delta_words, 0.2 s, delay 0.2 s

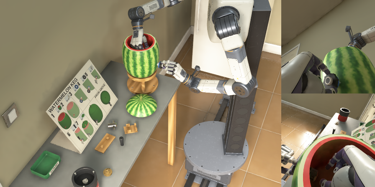R -32 1339 1669, 39 91 -12, -40 5 -91, 12, tips 14 28 124, 15 66 126, 6 44 74, -10 40 66, -21 39 60. L 62 1399 1628, -91 -1 41, 11 96 26, 18, tips 15 -24 124, 15 -71 125, 6 -43 65, -10 -41 58, -21 -40 53. Base. Camera 1593, -3 70 71, 100 5 0

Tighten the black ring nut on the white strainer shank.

R right 3 down 2 near 1 tipleft 1 open 1t500499500i500500500m500500500r500500500l500500500 L right 0 tipnear 2 tipleft 1 close 15t501486496i502514497m500499498r500499498l500499498 B500500500
